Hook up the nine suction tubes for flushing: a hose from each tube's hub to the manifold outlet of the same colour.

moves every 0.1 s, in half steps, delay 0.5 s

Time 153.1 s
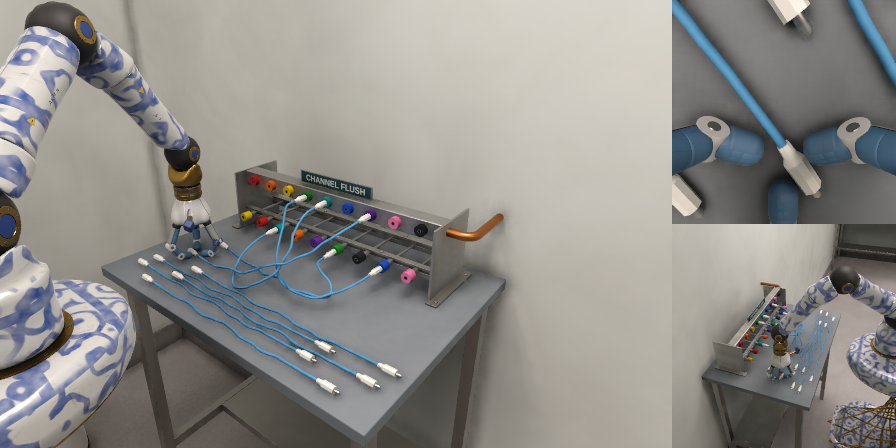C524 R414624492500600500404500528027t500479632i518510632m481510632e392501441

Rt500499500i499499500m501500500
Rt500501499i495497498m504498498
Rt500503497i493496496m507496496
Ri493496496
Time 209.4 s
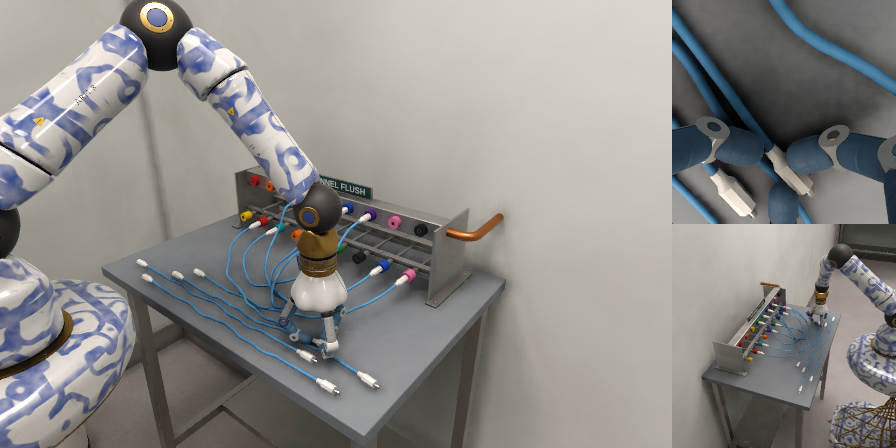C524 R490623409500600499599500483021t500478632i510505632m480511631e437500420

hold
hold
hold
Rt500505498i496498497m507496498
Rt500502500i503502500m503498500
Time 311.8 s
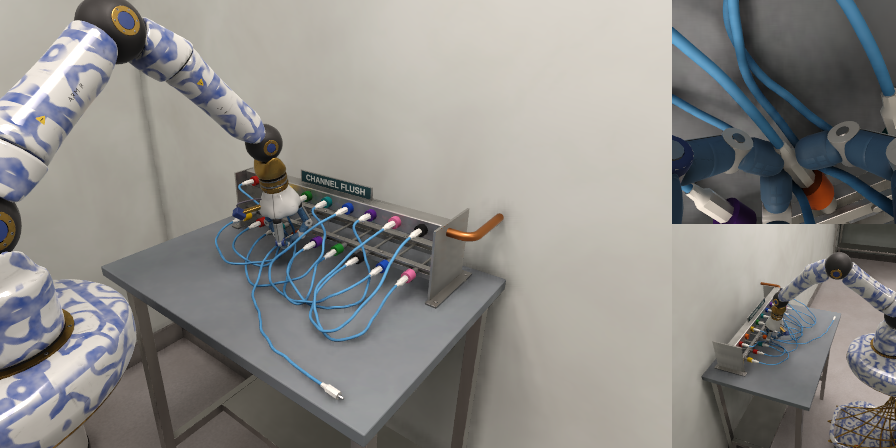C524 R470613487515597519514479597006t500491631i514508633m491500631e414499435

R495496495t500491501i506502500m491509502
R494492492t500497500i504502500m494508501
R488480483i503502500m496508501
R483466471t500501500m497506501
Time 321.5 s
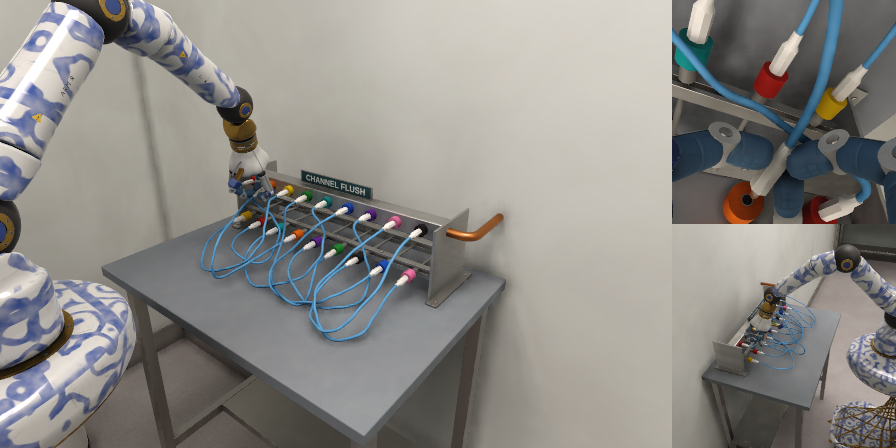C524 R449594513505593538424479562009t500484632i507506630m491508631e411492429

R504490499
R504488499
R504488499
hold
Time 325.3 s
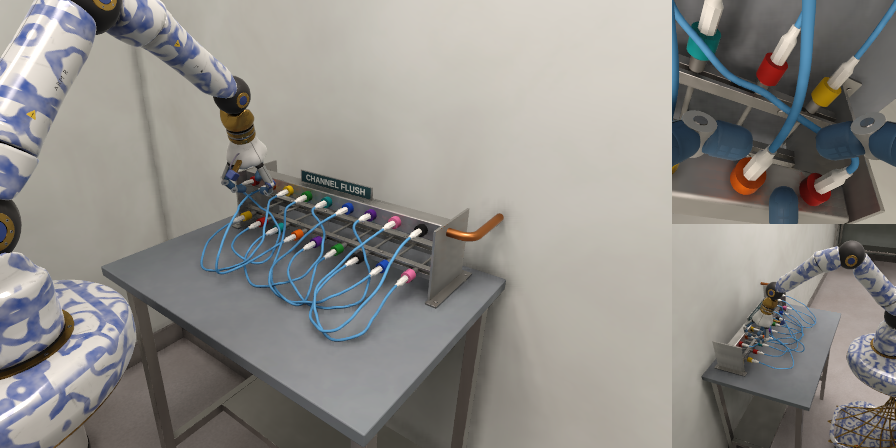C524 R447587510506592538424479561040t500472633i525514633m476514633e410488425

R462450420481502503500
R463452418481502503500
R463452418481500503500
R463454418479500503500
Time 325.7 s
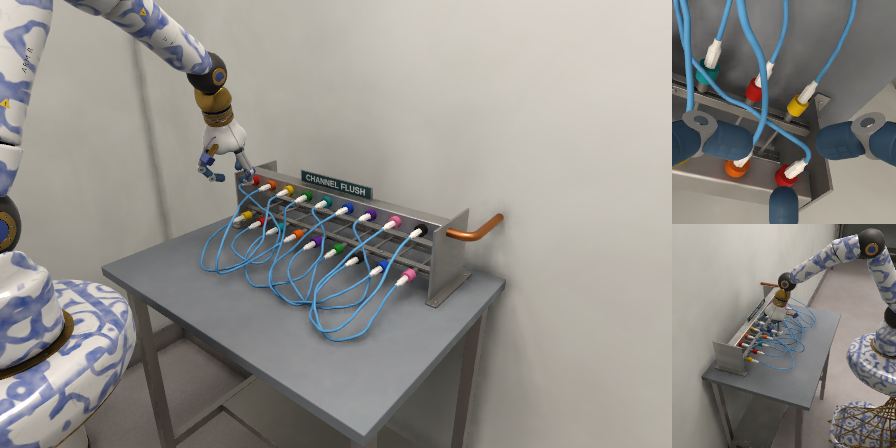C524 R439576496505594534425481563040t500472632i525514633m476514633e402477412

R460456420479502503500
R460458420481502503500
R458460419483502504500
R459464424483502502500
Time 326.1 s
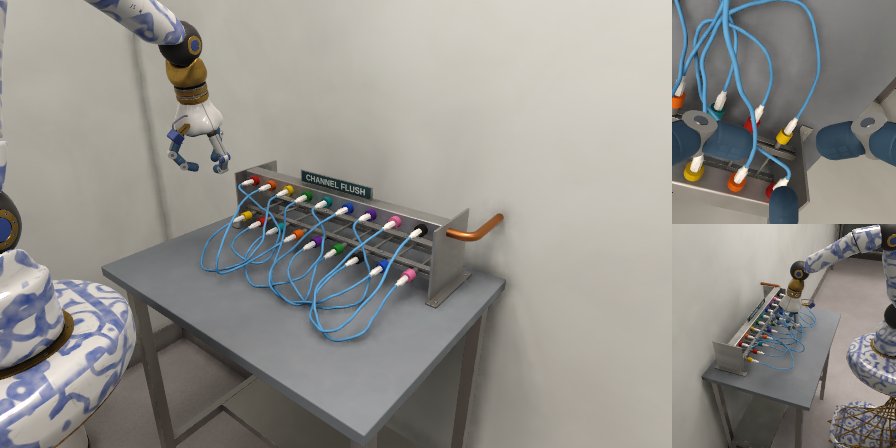C524 R430565478503597522426488566040t500472632i525514633m476514633e396470398

R468472440487500501500
R476480457491500502500
R487488476
R496496491
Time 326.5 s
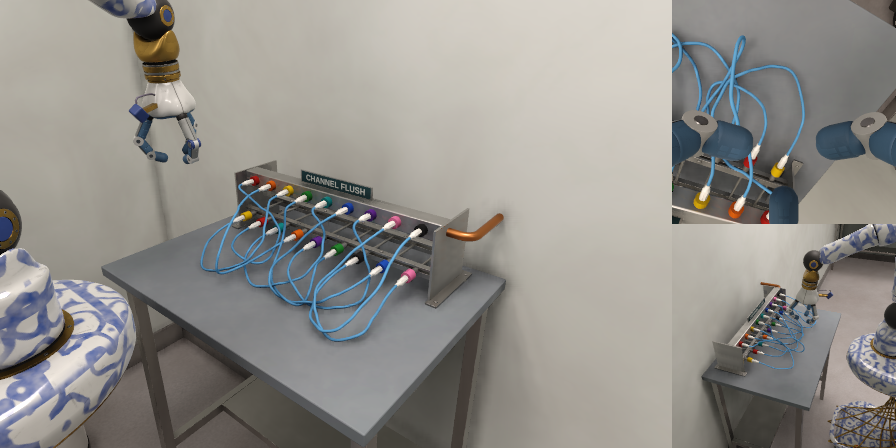C524 R422556460502600509426495568040t500472632i525514633m476514633e392467383

hold
hold
hold
hold
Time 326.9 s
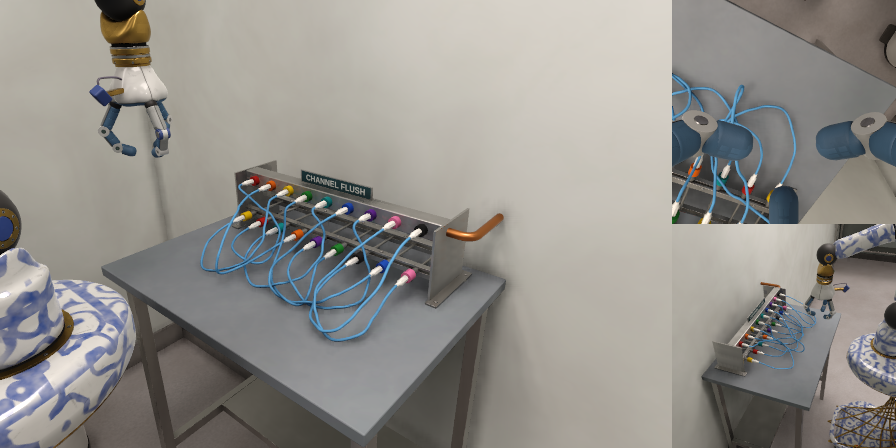C524 R414550447501600501427500568040t500472632i525514633m476514633e390466371

hold
hold
hold
hold
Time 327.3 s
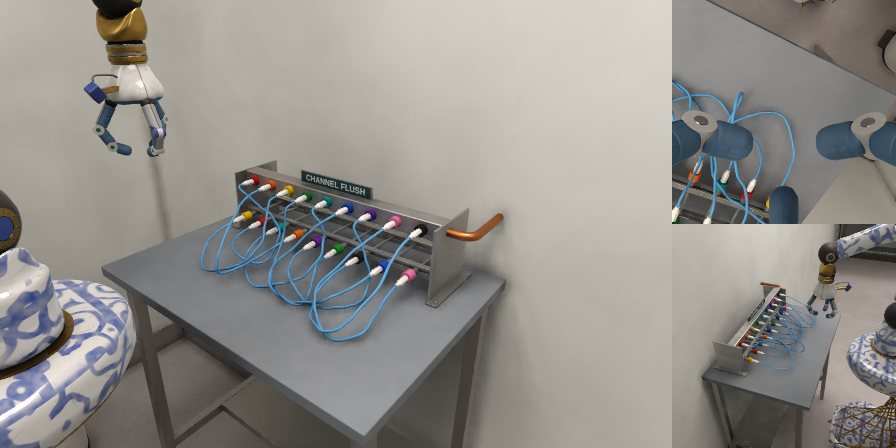C524 R414549446500600500427500568040t500472632i525514633m476514633e390466371

hold
hold
hold
hold
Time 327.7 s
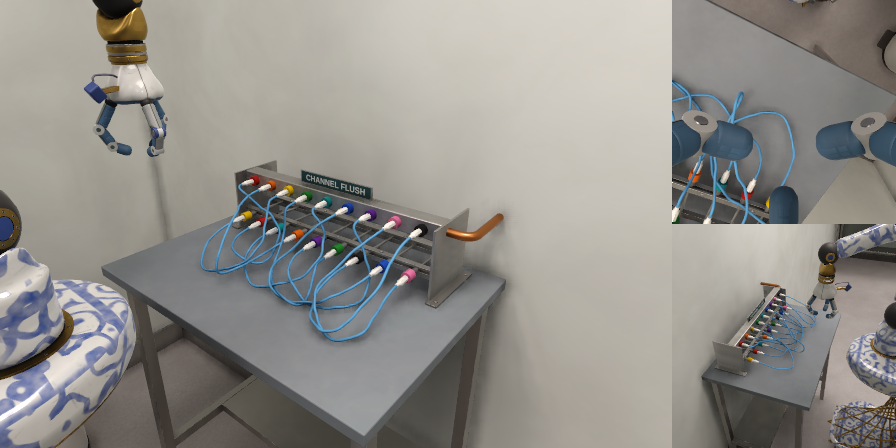C524 R414549446500600500427500568040t500472632i525514633m476514633e390466371

hold
hold
hold
hold
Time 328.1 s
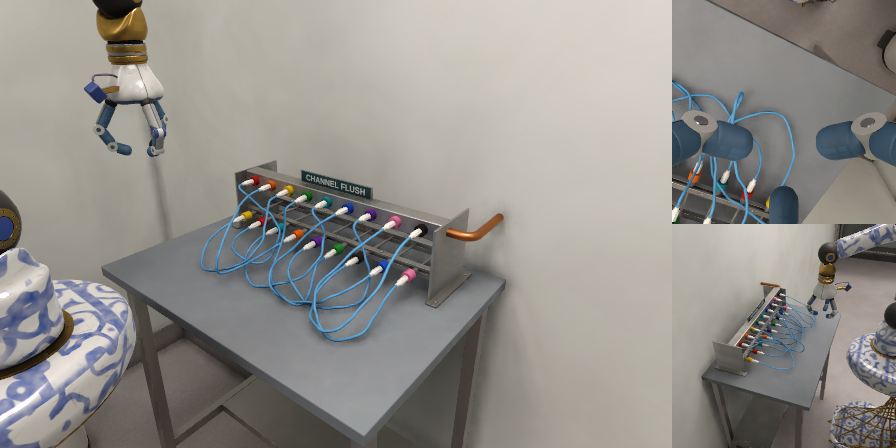C524 R414549446500600500427500568040t500472632i525514633m476514633e390466371

done
